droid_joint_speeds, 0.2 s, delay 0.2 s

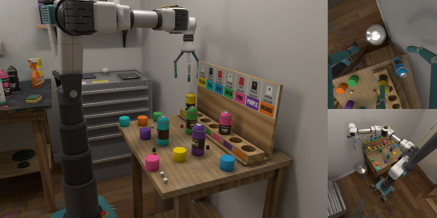R joints 89 7 -93 64 90 -88 121, 681 18 1042, -2 -3 -100, 45 -89 2, 137, tips 0 -73 199, 65 38 200, -65 38 200. Torso joints 481. Base. Camera -272 -1122 1364, 54 78 -33, 82 -57 1

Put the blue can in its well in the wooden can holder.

[-0.03, -0.16, -0.03, -0.35, -0.01, -0.09, -0.64, 0.44, 0.000, 0.045, 0.000, -0.034, -0.020, 0.000, 0.033, -0.020, 0.000, 0.000, 0.000, 0.000, 0.00]
